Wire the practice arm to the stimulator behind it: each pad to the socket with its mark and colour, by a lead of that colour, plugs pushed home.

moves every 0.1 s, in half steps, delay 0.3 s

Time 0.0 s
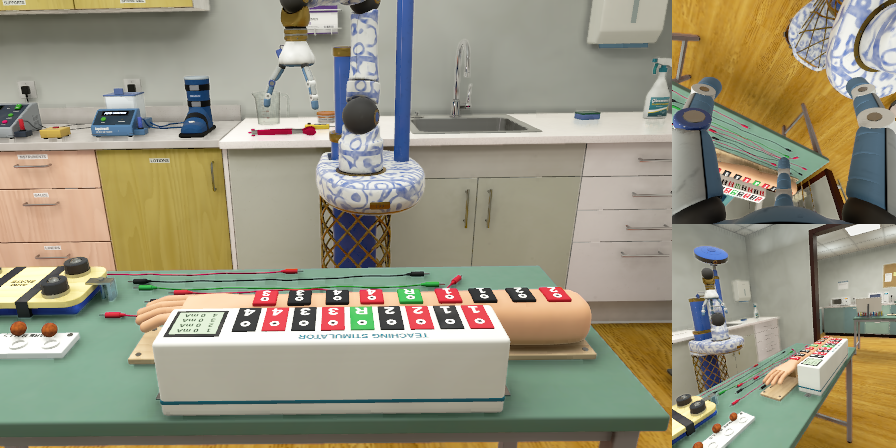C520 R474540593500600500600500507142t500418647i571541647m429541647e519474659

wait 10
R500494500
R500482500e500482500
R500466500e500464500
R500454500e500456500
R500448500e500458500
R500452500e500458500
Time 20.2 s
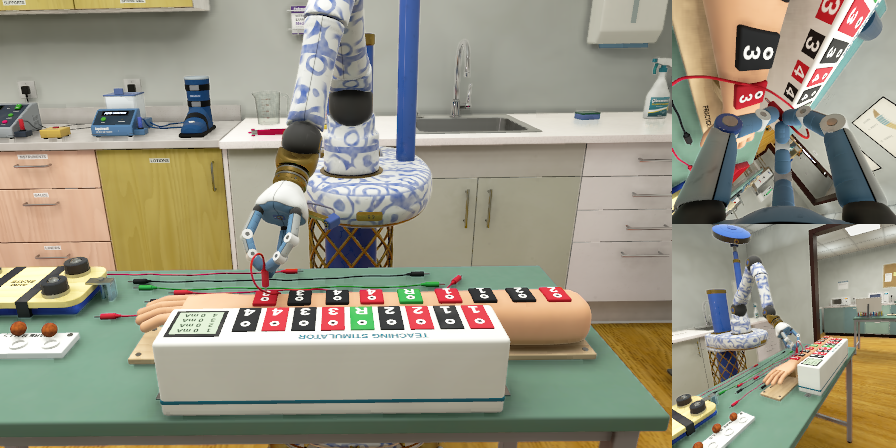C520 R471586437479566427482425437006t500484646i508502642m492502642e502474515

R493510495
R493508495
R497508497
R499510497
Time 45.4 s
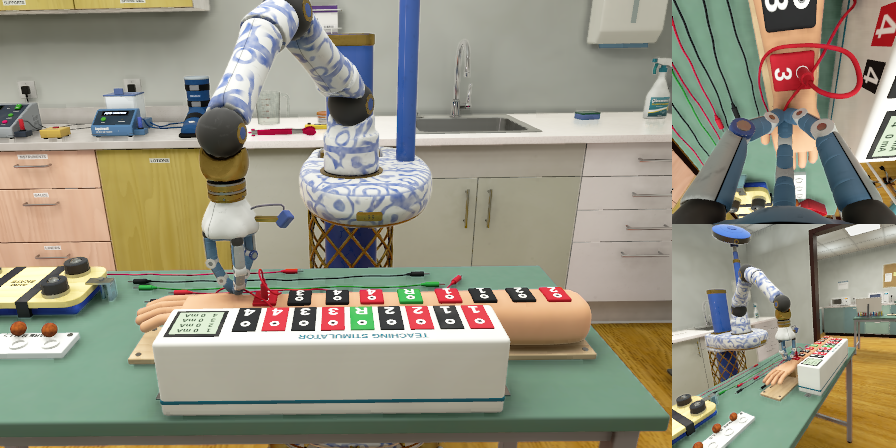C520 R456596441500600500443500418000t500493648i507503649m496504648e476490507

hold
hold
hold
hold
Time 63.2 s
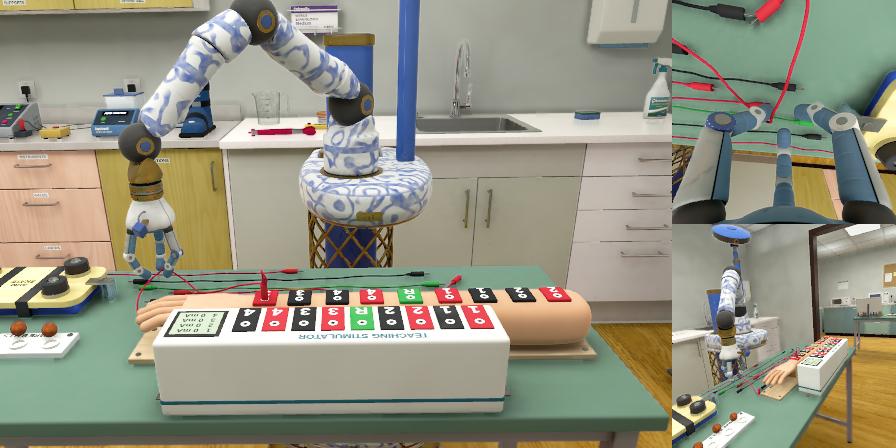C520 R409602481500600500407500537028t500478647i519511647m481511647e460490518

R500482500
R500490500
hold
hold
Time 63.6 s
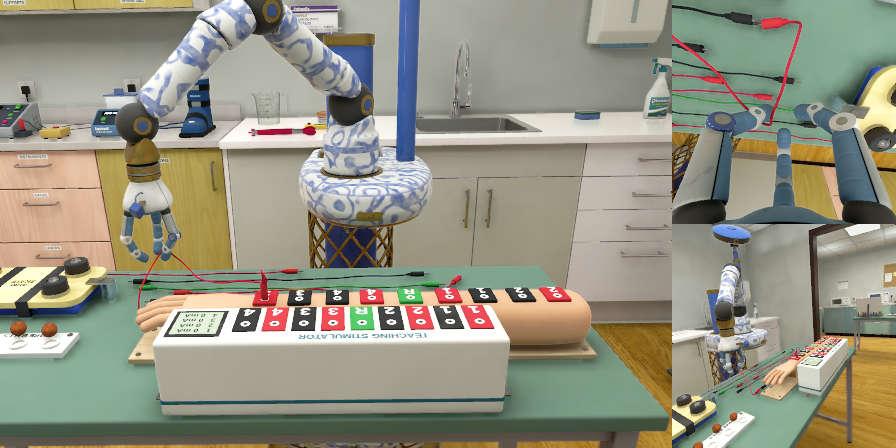C520 R409597481500600500407500537028t500478647i519511647m481511647e462487520

hold
hold
R503502499497498497500i501500500
R505504498497498492500
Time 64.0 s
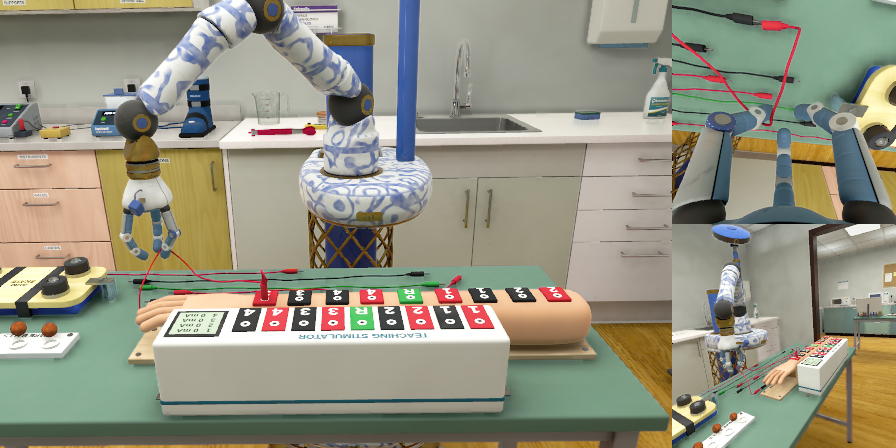C520 R409597481500600500407500537028t500478647i519511647m481511647e462487520

R505506498496496485500
R505508498492492479500
R505508498490490474500
R506508496489488469500
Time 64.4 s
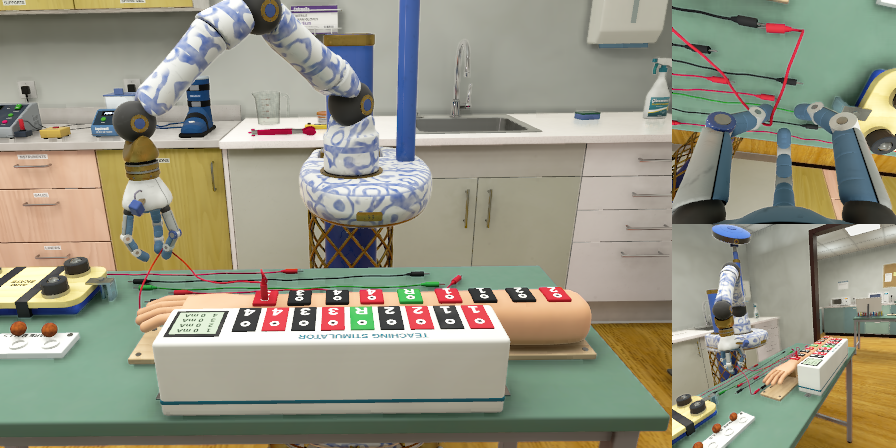C520 R410597480506600498407506535028t500478647i519511647m481511647e459488521

R506508496491488466500
R505510498489488465500
R505510498489488465500
R506510496491486466500
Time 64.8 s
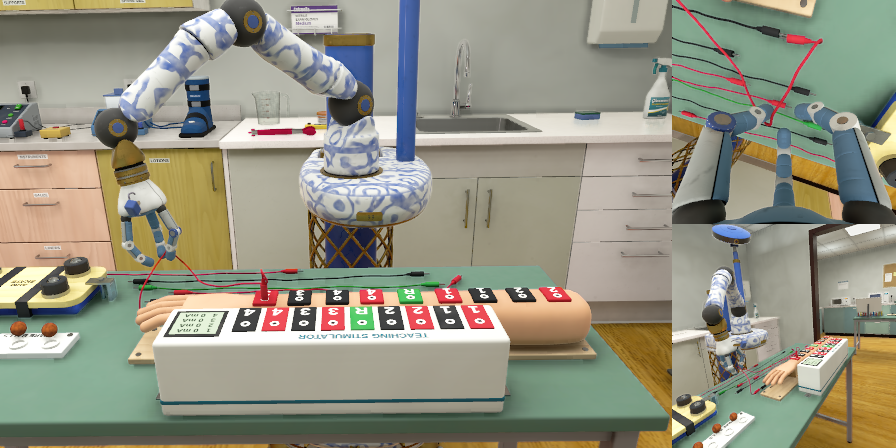C520 R412599479531595492409532525028t500478647i519511647m481511647e450496524

R506510496493486465500
R506510496493488465500
R506510496496490470500
R508510497496492474500
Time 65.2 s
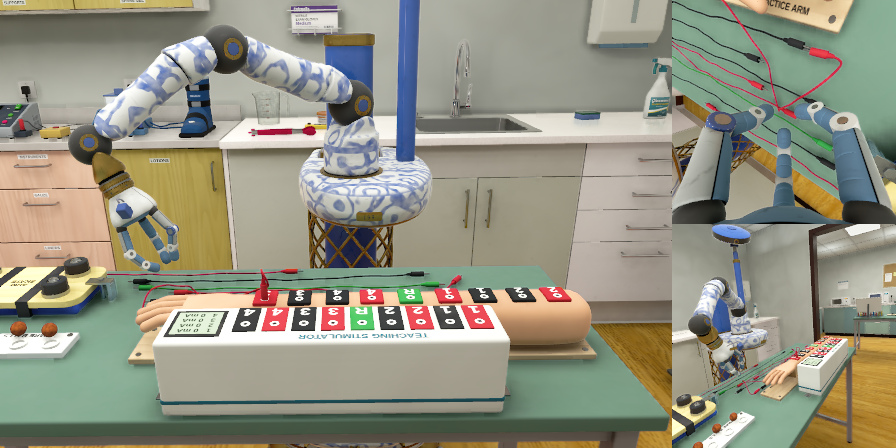C520 R414601479553585491417553514028t500478647i519511647m481511647e440511526

R508508497498494480500
R506508496498494484500
R505506498498496488500
R504504500499498493500
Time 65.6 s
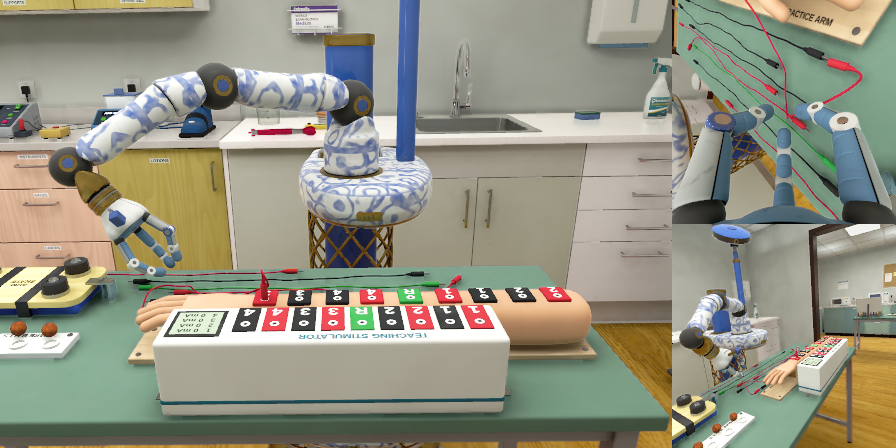C520 R416602478569572493428569508028t500478647i519511647m481511647e435528525

hold
hold
R501500498
hold
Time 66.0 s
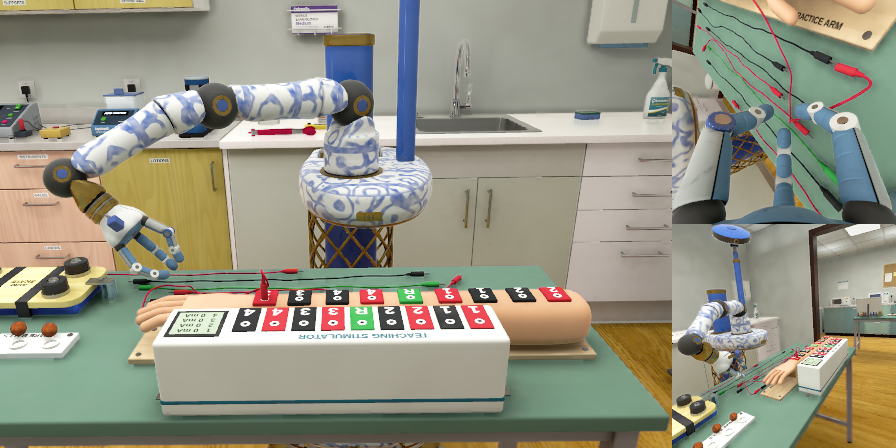C520 R417603478573568494432573506028t500478647i519511647m481511647e435534525

B500499500
B502492500
B505479500
B509466501
B511458501
B511457501
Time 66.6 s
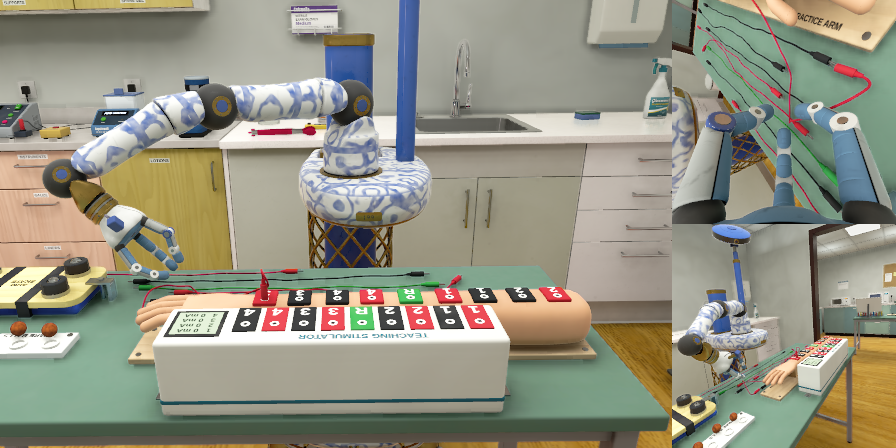C520 R413603477573569494432573506028t500478647i519511647m481511647e431534524

B509462501
B507472501
B504486500
hold
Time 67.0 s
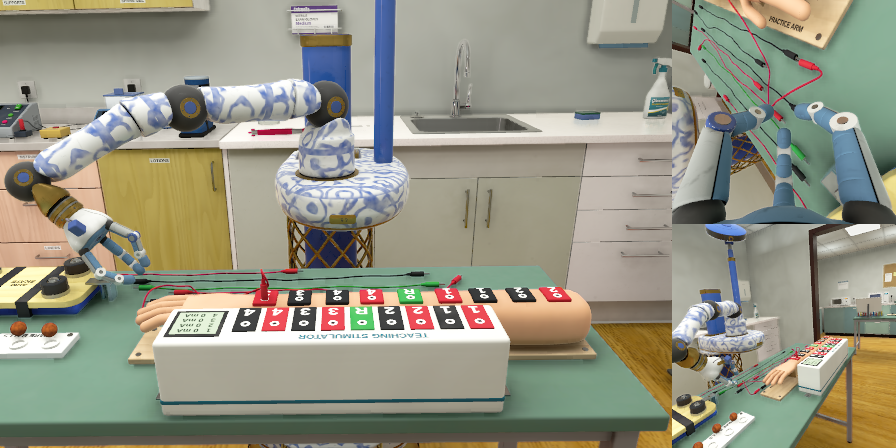C520 R397603472573568494432573505028t500478647i519511647m481511647e413534519

hold
hold
hold
hold
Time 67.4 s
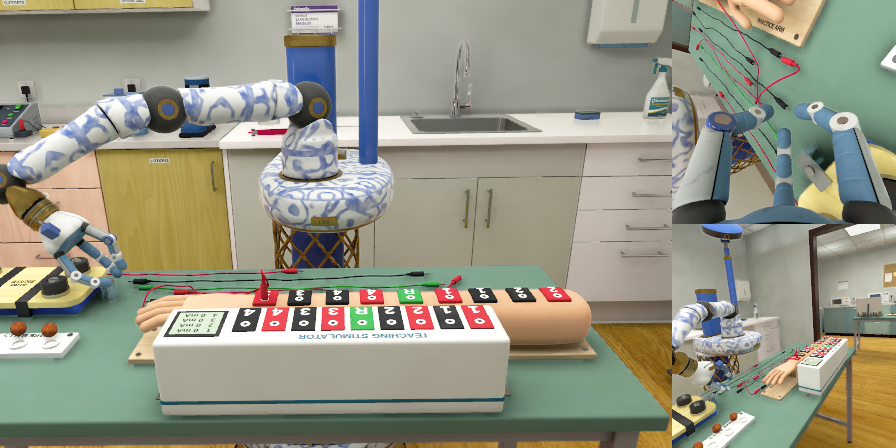C520 R392603471573568494432573505028t500478647i519511647m481511647e410535518

hold
R504488495t500501499i498499499m502499499
R513480486t500505498i493496497m506496497
R529492469500498500500t500502500i498499500m501499500
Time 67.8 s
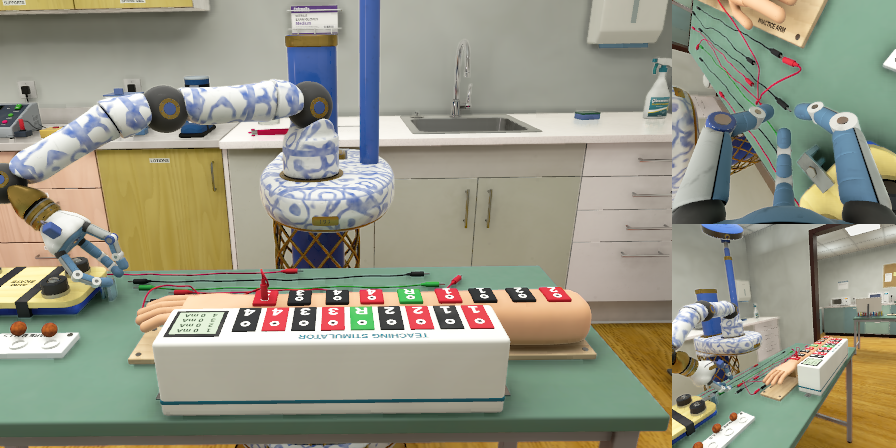C520 R392603471573568494432573505028t500478647i519511647m481511647e410534518

R544514454t500503499i495497498m505497498
R550536450t500508497i489494495m511494495
R549548458500498500500t500499501i502501501m498501501
R537550475
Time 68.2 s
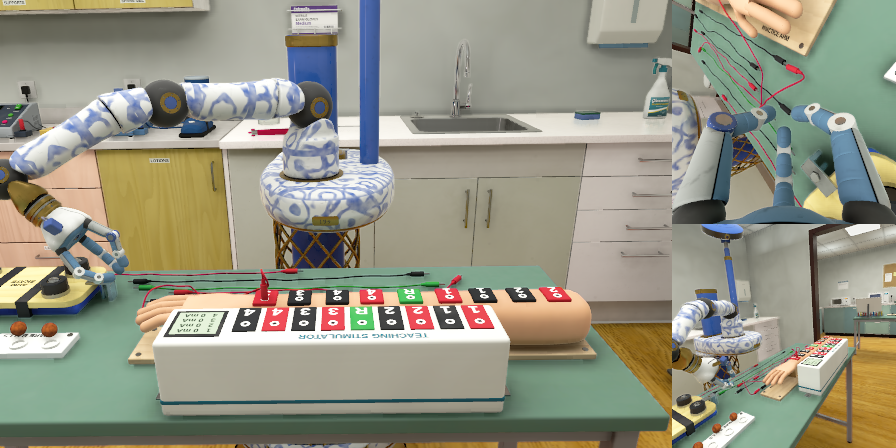C520 R396601466573568494432573505021t500481646i516509646m484509646e412532515

R524546491
R514532497
R509522499
hold
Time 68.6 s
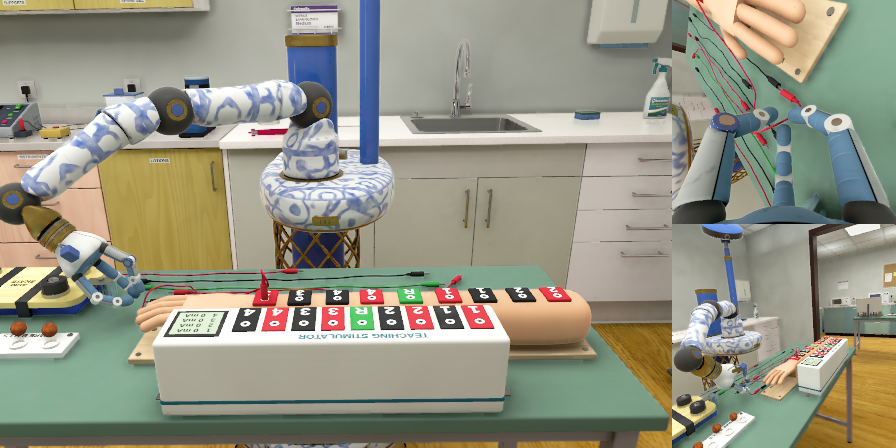C520 R406611458573568496432573504020t500481646i515509646m485509646e415536510

hold
hold
hold
R500500500
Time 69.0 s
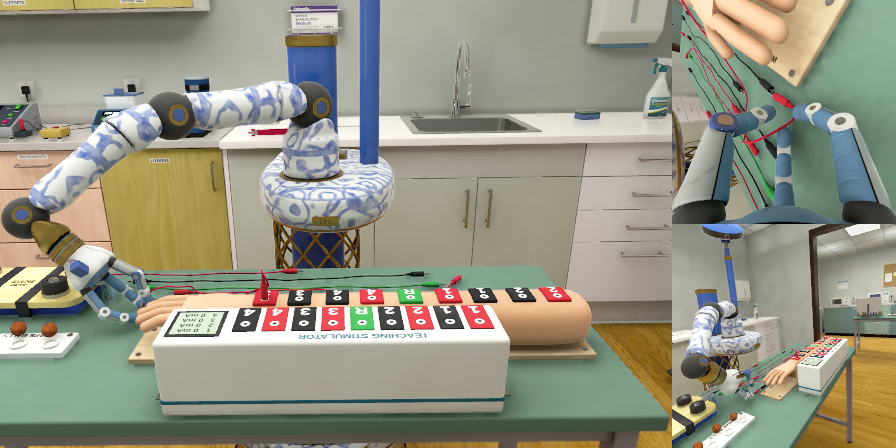C520 R407615458573568495432573504024t500480647i517510647m483510646e415537510

R504502500
R510502498500498500500
R512502497500496500500
R512502498500496500500
R510502498500496500500
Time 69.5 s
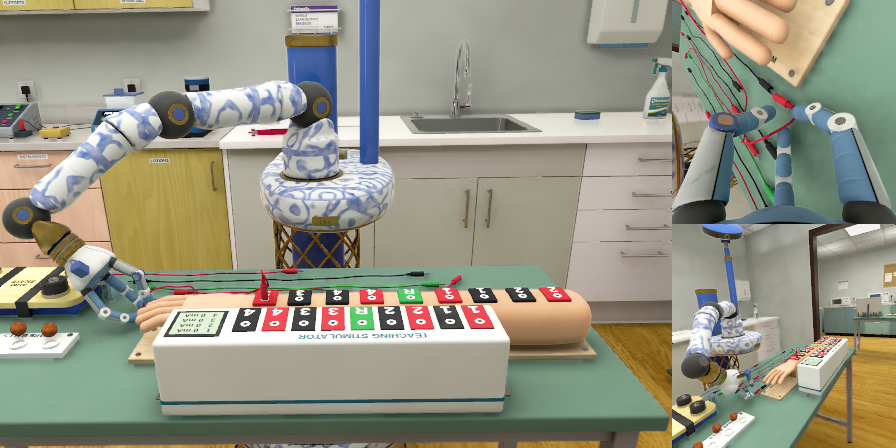C520 R408616458573568496432573503024t500480647i517510647m483510646e415536510

R511502496500496500500
R512504497
R512504498500498500500
R509504499500496500500
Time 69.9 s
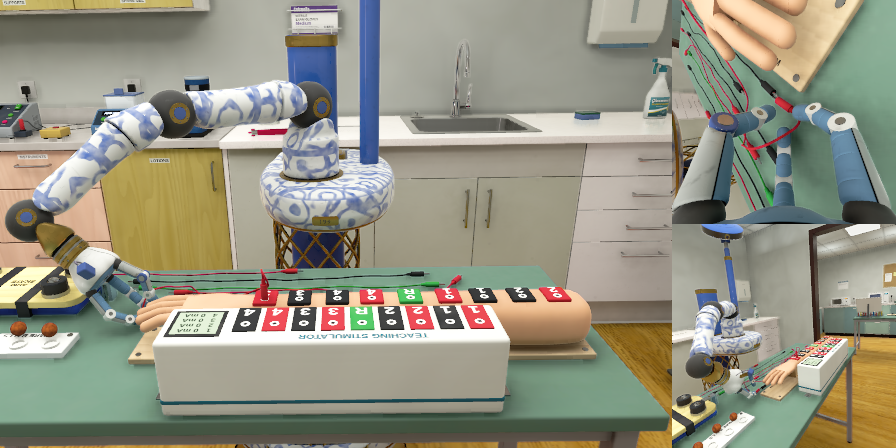C520 R410616457573568498432573502024t500480647i517510647m483510646e416536509

R503506497500498500500
R501508498
R500508500
R500508500
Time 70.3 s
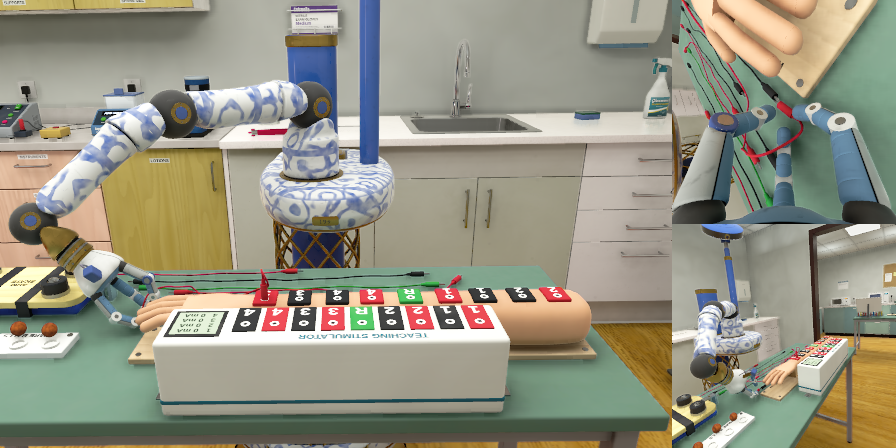C520 R412617457573568499432573500024t500480647i517510647m483510646e417536508

R500510500
R500512500
R502498501m500502501
Ri500504501m500504501
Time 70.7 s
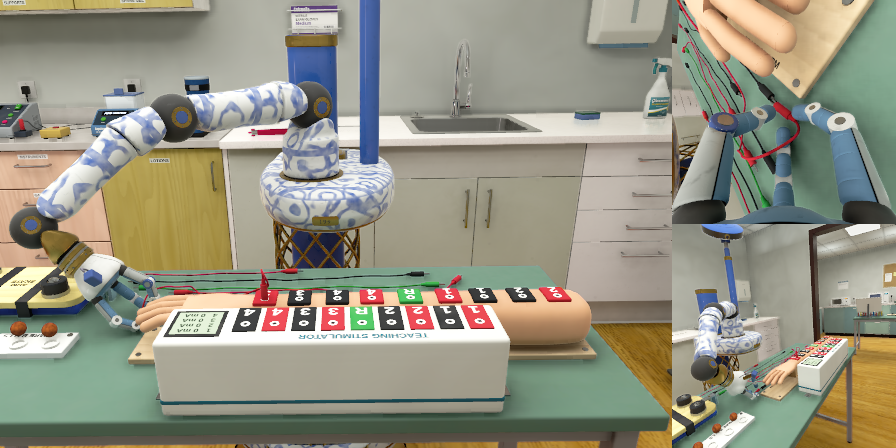C520 R412619457573568499432573501023t500480647i517508646m483508646e417538508

Rm500503501
hold
hold
Rm500502501
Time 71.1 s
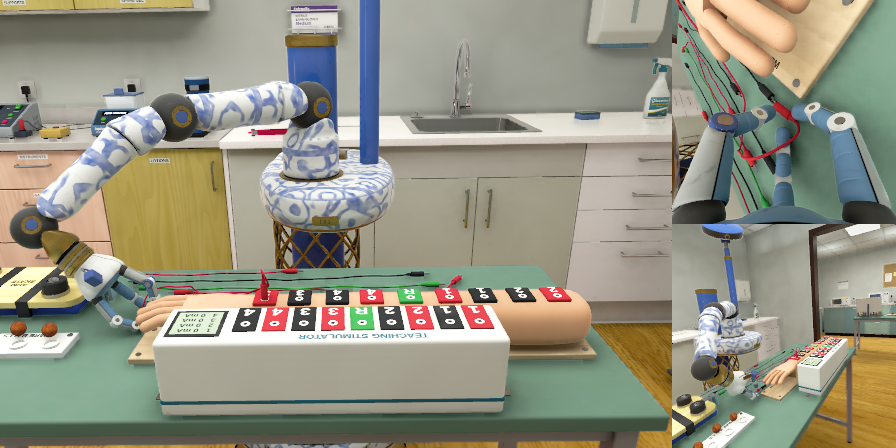C520 R412619457573568499432573501023t500480647i517510646m483509647e417537508

hold
R498502499
R498506499m499503501
R498510499i501502501m499503500
R500510500i501503501
Rm500506501
Ri501506502m500507501
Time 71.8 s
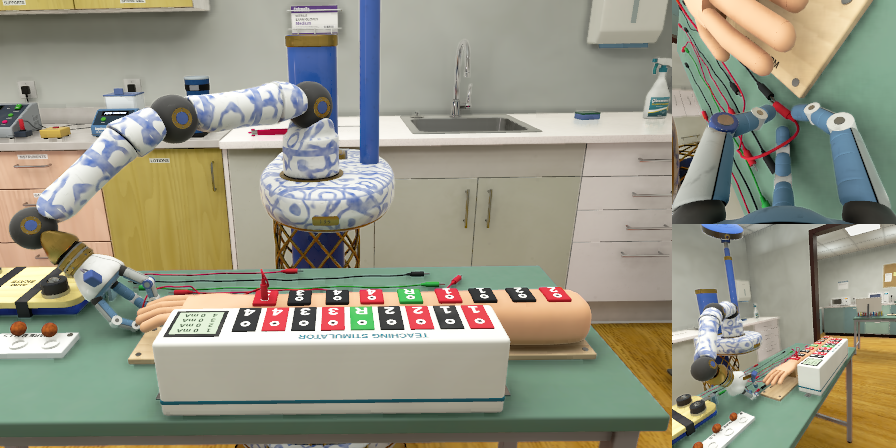C520 R412619457573568499432573501022t500480647i517508646m483507646e417539508

Ri502507502m500508502
Rm500509502
Rt500504500i488496495m511497496
Ri487495494m513496494
Ri489496495m510496495
Ri495498497m506498497
Ri494499497m506499498
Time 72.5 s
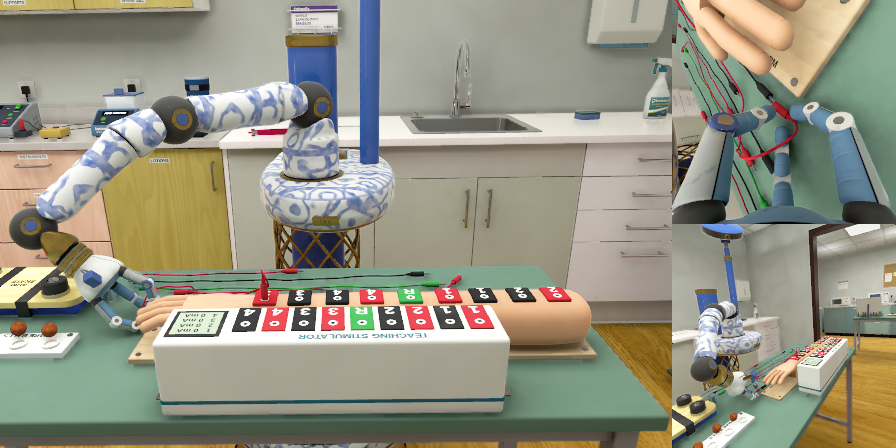C520 R412620457573568499432573501014t500482647i512506644m487505644e417539508

Ri493499497m507499497
Ri492498496m508499497
R500500500
Ri492498496m508499497
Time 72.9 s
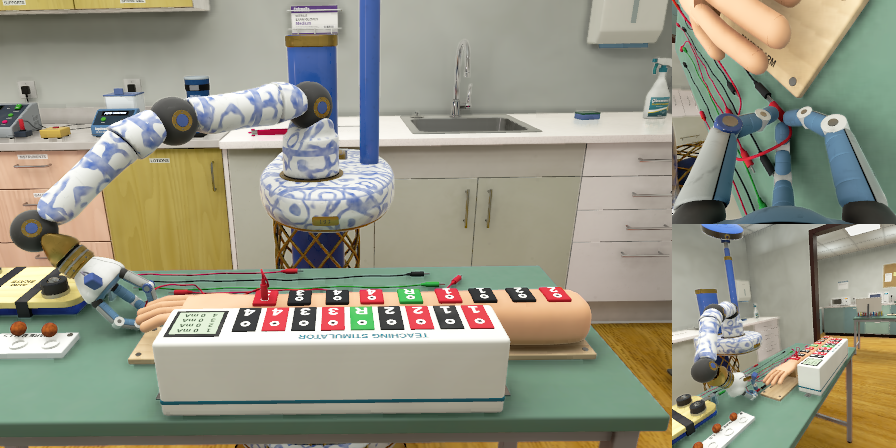C520 R412620457573568499432573501007t500484647i508503642m491503643e417539508

Rm509499496
hold
hold
R500484500
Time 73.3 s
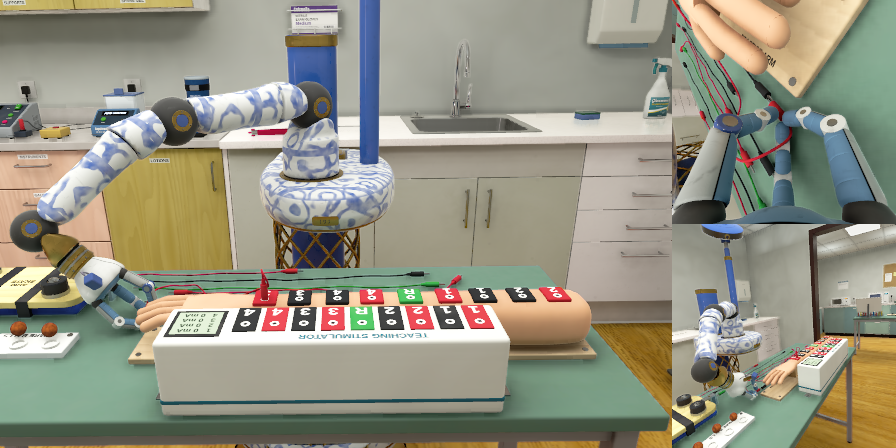C520 R412620457573568499432573501006t500484647i507503642m491503643e417539508

R502466501
R508446506501496503500
R520434513501488509500
R549428523499476517500
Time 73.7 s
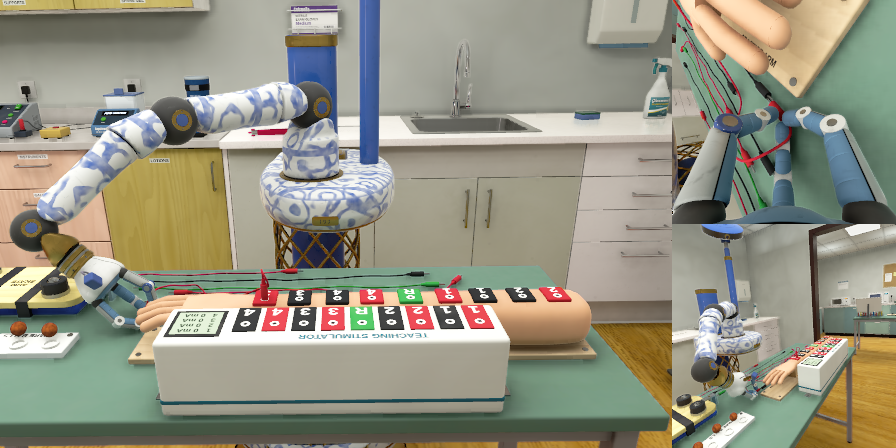C520 R412618457573568499432573501006t500484647i507502642m492503643e417536508

R573428532498464525500
R585432530495456531500
R585440519494454530500
R584446508491456531500
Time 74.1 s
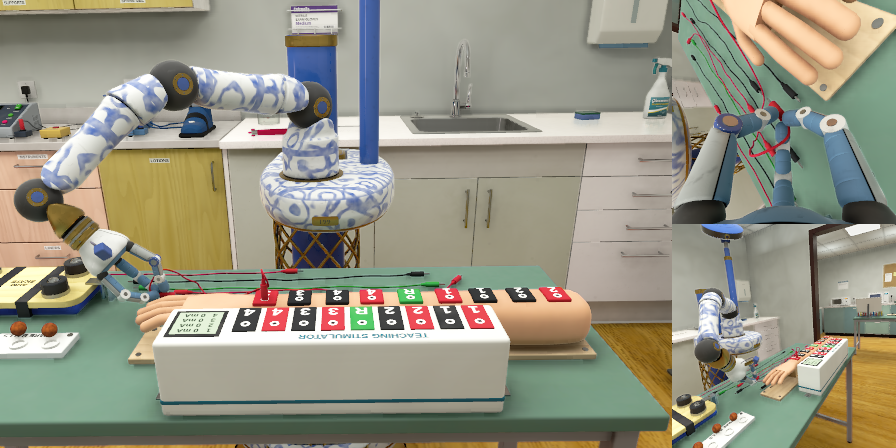C520 R421603462564577509424564488006t500484647i507502642m492503643e424509508

R583450499487456529500
R582452492486456529500
R579456484484456528500
R576458474480458526500
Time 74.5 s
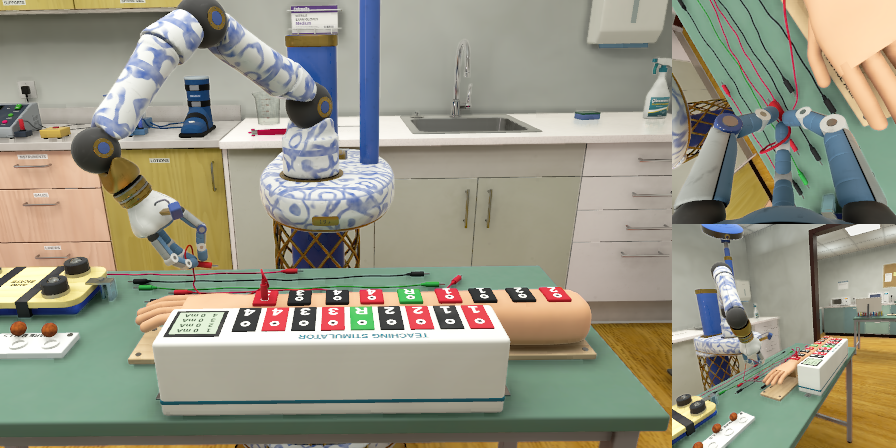C520 R439591465539590520420544458006t500484647i507502642m492503643e443485509

R573458468478458525500
R570462463475460522500
R566464457473460521500
R565466450472460520500
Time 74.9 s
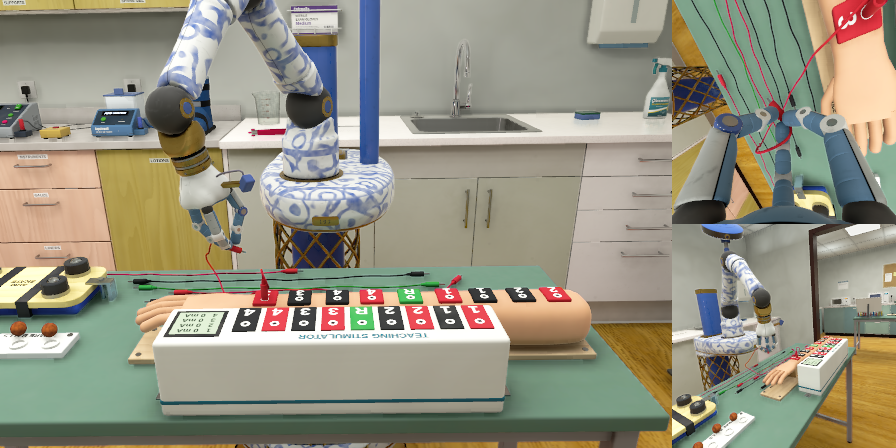C520 R453584461517597516430523433006t500484647i507502642m492503643e461473514

R565466445468462519500
R560470441465464515500
R557472438463464515500
R558474431462464512500
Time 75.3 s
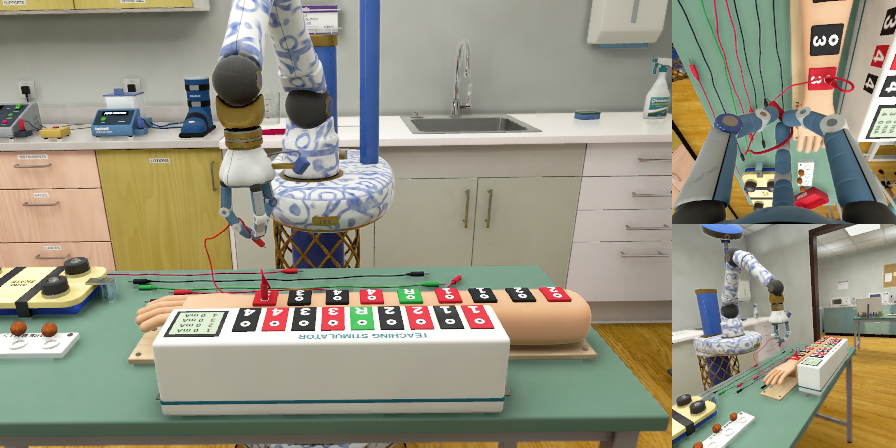C520 R467576450498600497452497412006t500484647i507502642m492503643e472467519

R558476427459466509500
R555480423456468507500
R553484423455470504500
R553492416454470502500
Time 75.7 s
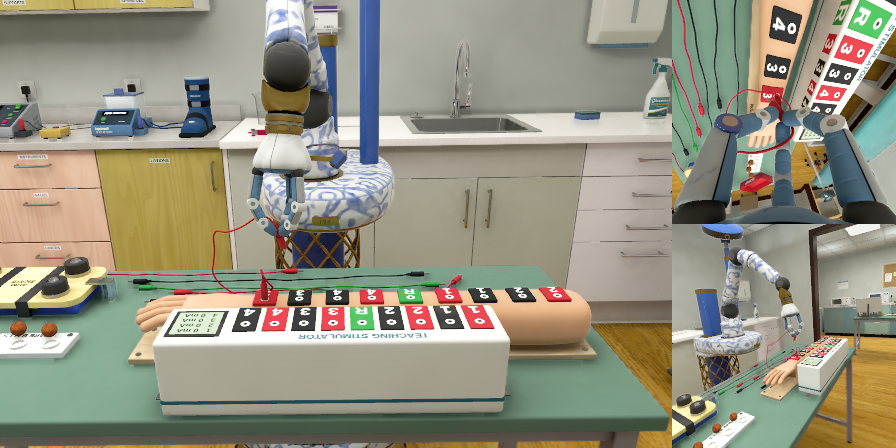C520 R481569433493593465482464408006t500484647i507502642m492503643e478465521

R551500417454474502500
R544518428459478500500
R535532443468484499500e584542456
R515540465481492498500e570540463
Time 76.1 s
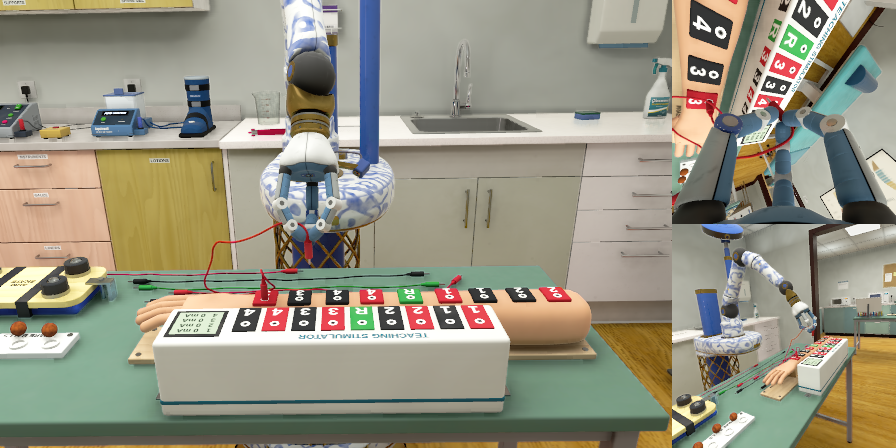C520 R491567417500579439500439421006t500484647i507502642m492503643e486468517

R502542486491498501500e547532472
R494536498
R496524500
R499512502
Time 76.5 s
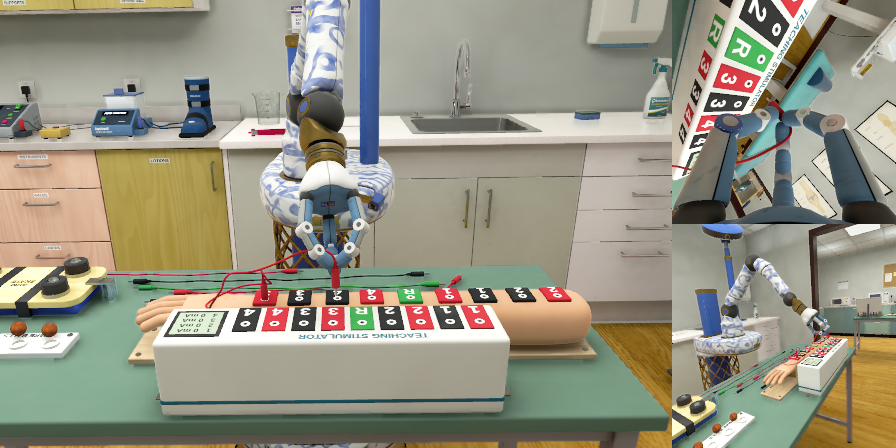C520 R498575406508566425507425434006t500484647i507502642m492503643e499475509

hold
hold
R498500499
hold
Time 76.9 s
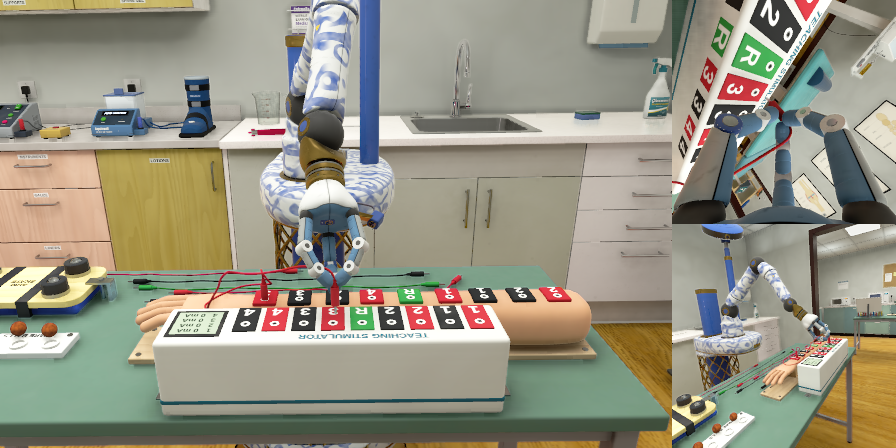C520 R498578406507566425507425435006t500484647i507502642m492503643e501477507

hold
Rt500497500i488495492m512495492
hold
Ri488497492
Ri489499494m511499494
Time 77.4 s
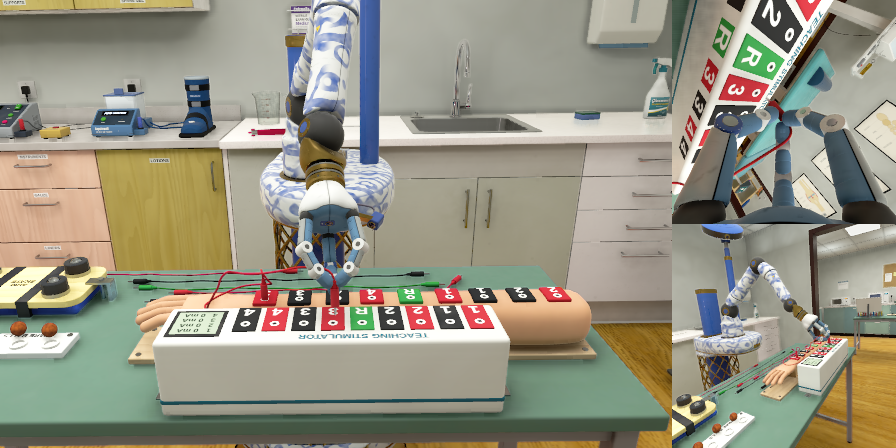C520 R498578406507566425507425435006t500484647i507502642m492502643e501477507

hold
hold
hold
hold
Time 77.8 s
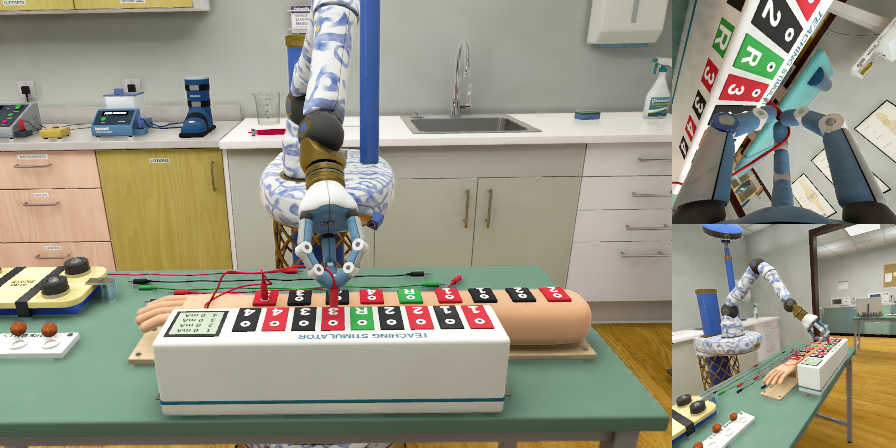C520 R498578406507566425507425435007t500481647i507500641m492500642e501477507

hold
R501506509
R503514514
R501514507
R497510497
R494508493
R496508494
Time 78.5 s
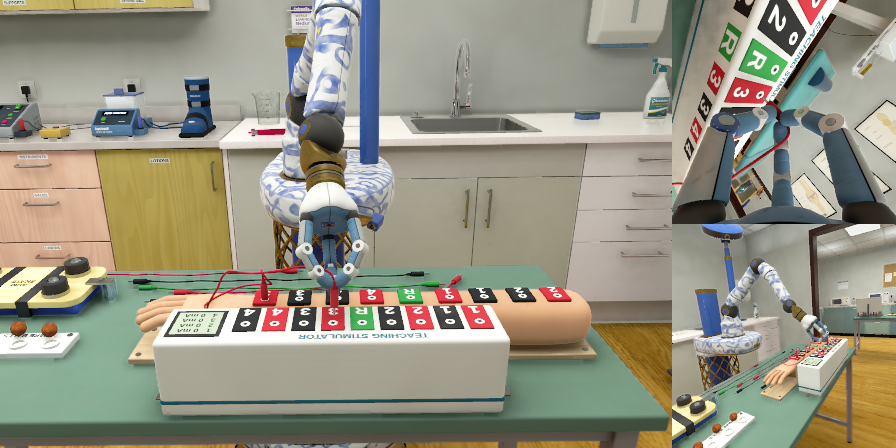C520 R498580408507566425507425434007t500481647i507500641m492500642e502478507

R498508495
R500508496
R501506498
R500504500
